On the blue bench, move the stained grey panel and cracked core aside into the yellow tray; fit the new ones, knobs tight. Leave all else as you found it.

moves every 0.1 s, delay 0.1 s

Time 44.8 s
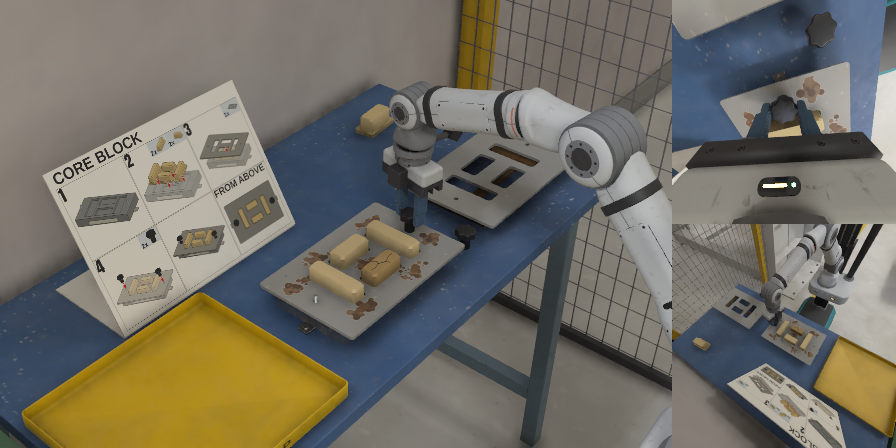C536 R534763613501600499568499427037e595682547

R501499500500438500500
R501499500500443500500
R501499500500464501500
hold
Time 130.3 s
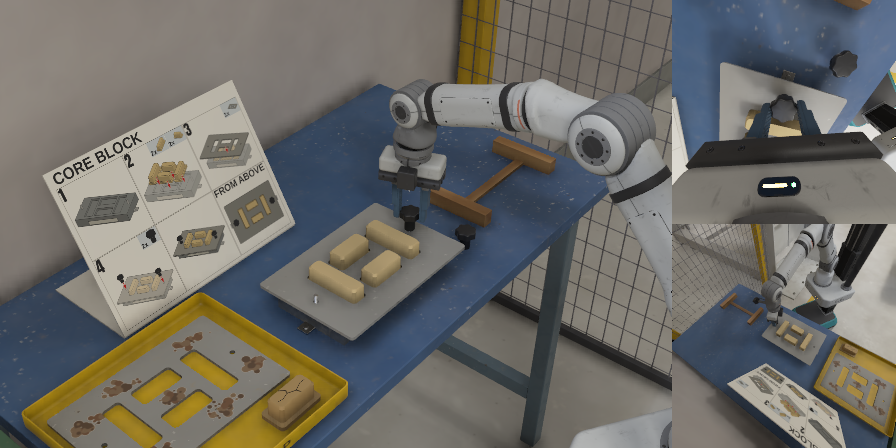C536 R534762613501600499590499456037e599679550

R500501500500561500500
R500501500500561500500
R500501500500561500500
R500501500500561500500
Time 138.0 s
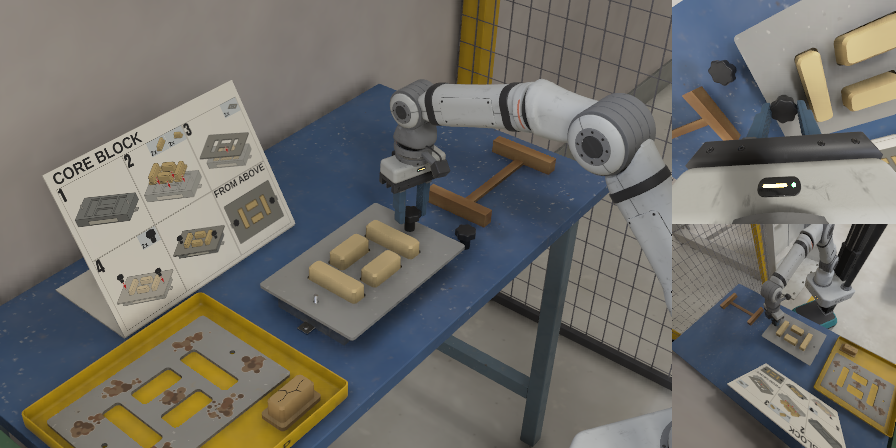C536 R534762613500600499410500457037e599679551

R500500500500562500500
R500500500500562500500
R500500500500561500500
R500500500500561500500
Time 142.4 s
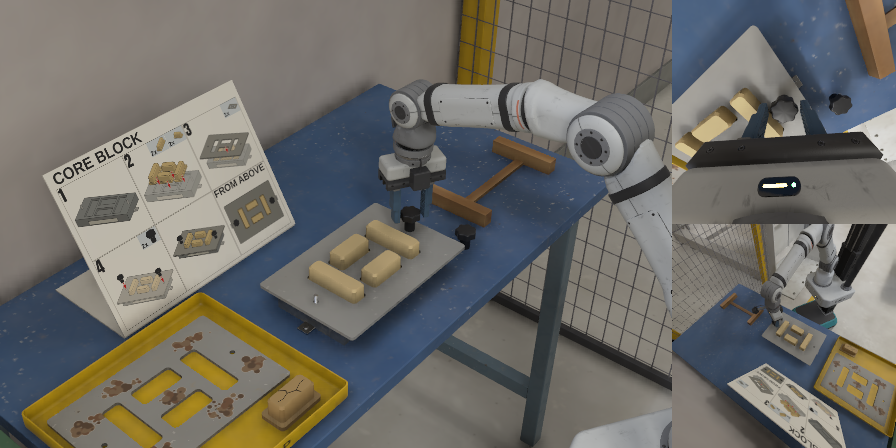C536 R534762613501600499594500533046e598679551

hold
R500499500500500500460
R500499500500500500460
R501500500500500500460
R501500500500500500461
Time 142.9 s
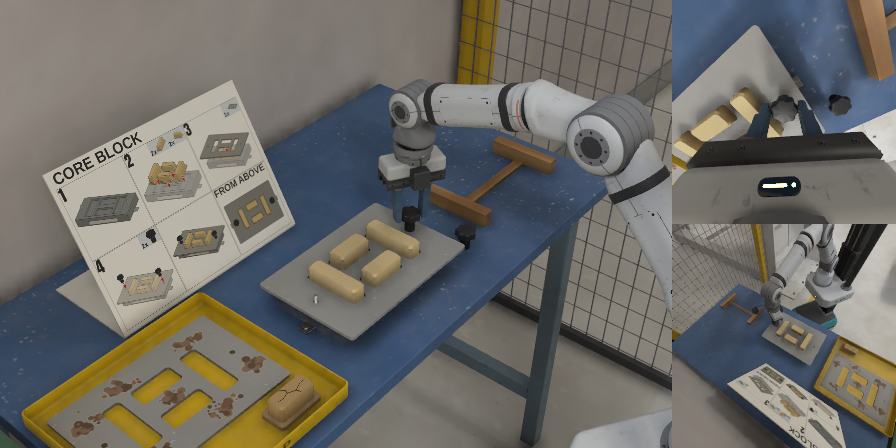C536 R534762613501600499594500533038e598679551

hold
hold
R500500499500513500500
R500500499500537500500
R500500499500555500500
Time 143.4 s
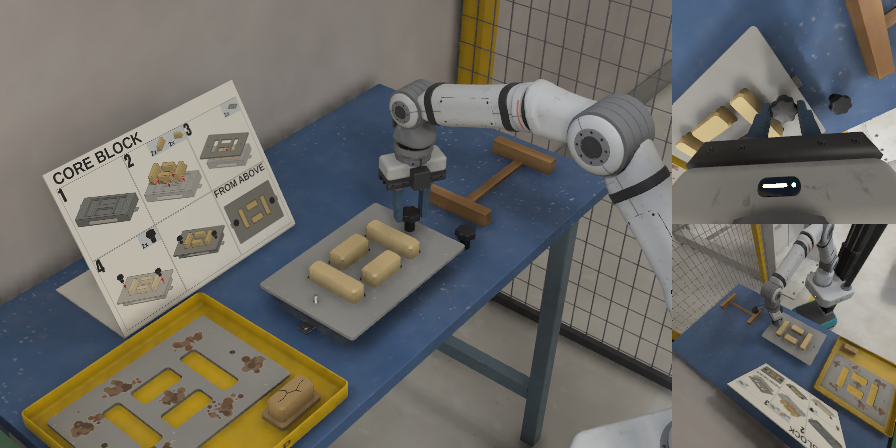C536 R534762613501600499596500527037e598679551

R500500499500561500500
R500500499500561500500
R500500500500561500500
R500500500500561500500
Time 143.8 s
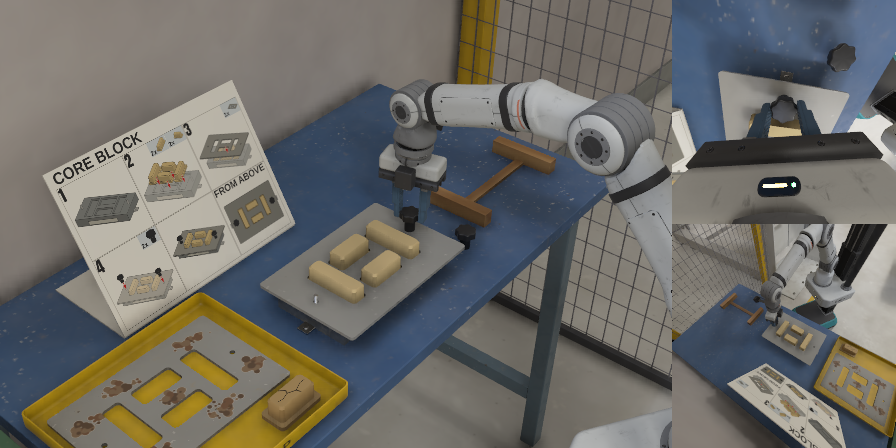C536 R534762613501600499584499446037e599679551

R500500500500561500500
R500500500500561500500
R500500500500562500500
R500500500500562500500
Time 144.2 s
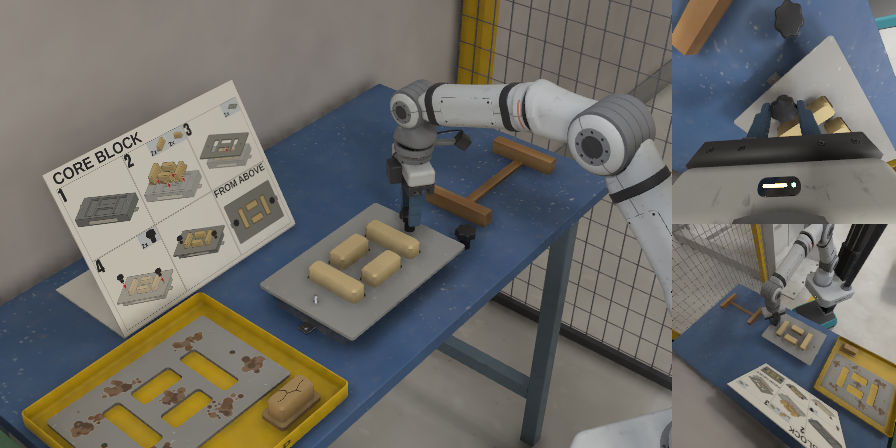C536 R534762613500600499511499401037e599679551

R500500500500561500500
R500500500500561500500
R500500500500561500500
R500500500500561500500
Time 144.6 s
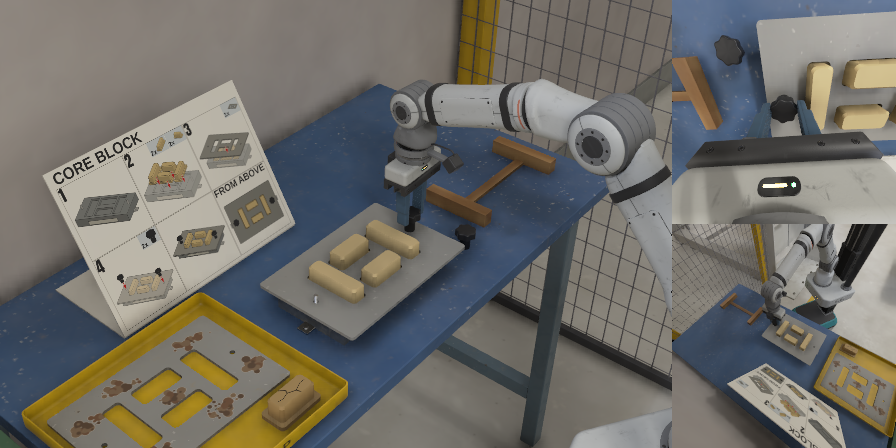C536 R534762613500600499437500422037e599679551

R500500500500561500500
R500500500500562500500
R500500500500562500500
R500500500500561500500
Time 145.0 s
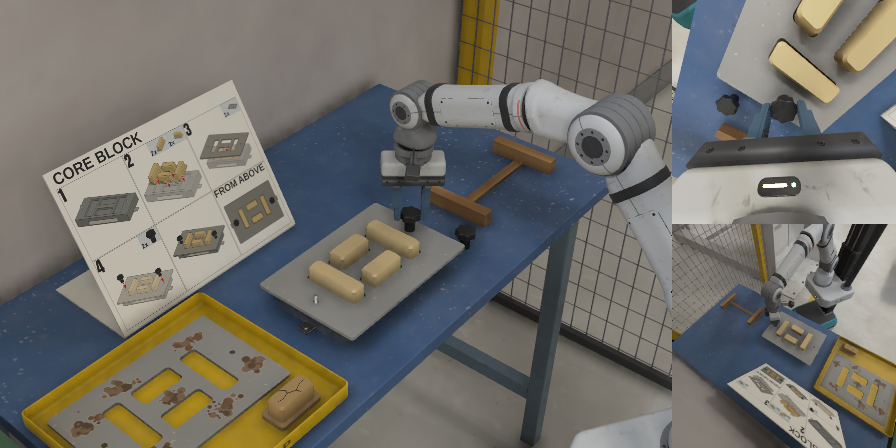C536 R534762613500600499401500512037e599679551

R500500500500561500500
R500500500500561500500
R500500500500561500500
R500500500500561500500
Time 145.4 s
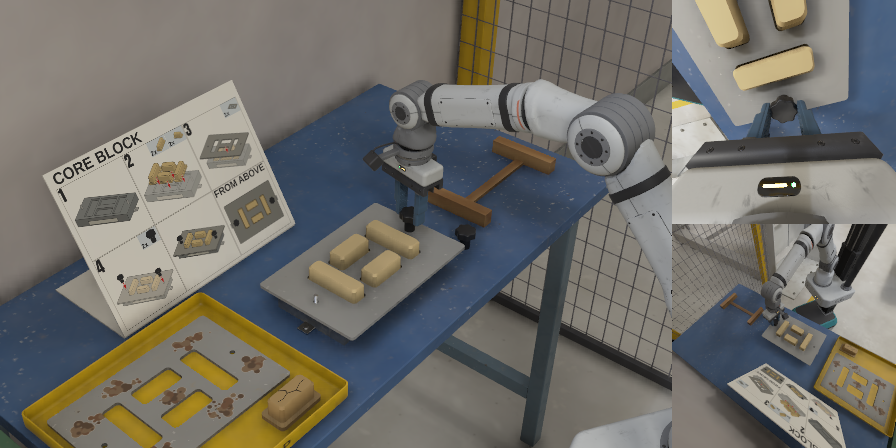C536 R534762613501600499447501585037e598679551

R500500500500561500500
R500500500500548500500
R500500500500524500500
R500500500500507500500
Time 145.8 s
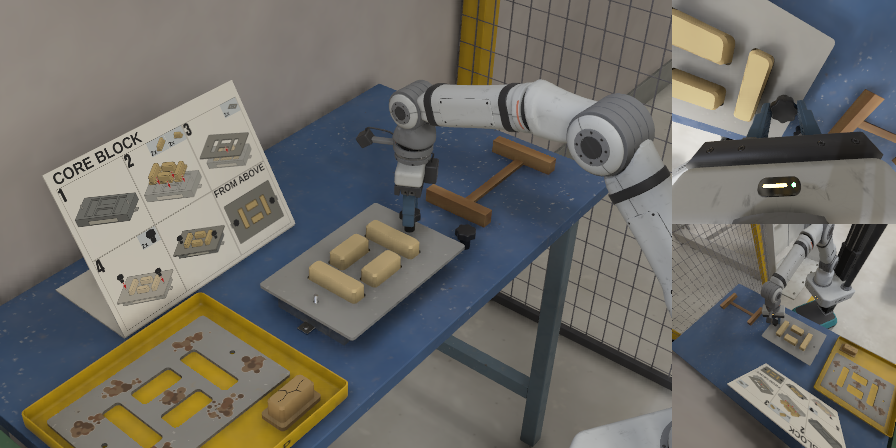C536 R534762613501600499527501596037e598679551

hold
hold
R500500500500500500510
R500500500500500500509
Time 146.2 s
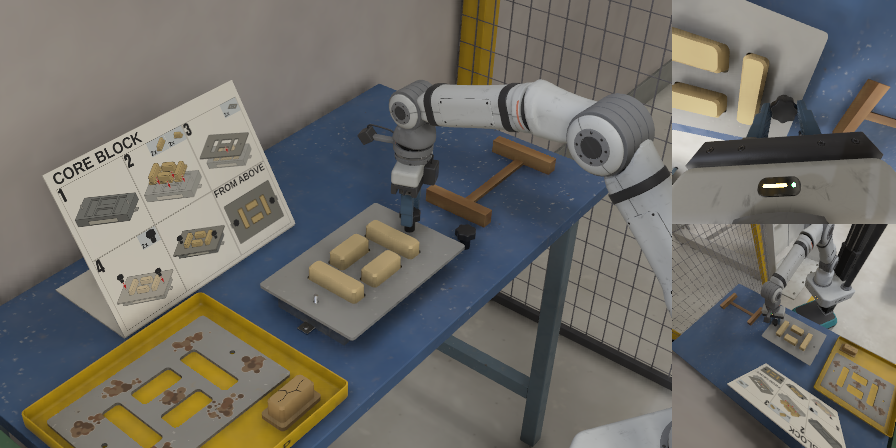C536 R534762613501600499533500594037e598679551

hold
hold
R500500499500486500500
R500500500500463500500
